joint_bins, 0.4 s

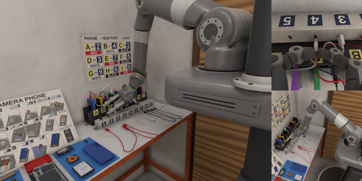R joints 14 61 -4 101 -34 -26 -51, 717 -144 859, 60 4 -80, 4 100 8, 1, tips 0 -15 157, 30 126 155, 0 9 160, -30 126 155. Torso joints 902. Base. Camera -108 535 1267, 68 -68 -27, -72 -70 -4

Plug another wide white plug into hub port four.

128 130 128 126 129 128 128 1 128 128 128 128 128 128 128 128 128 128 128 128 128 128 128 128
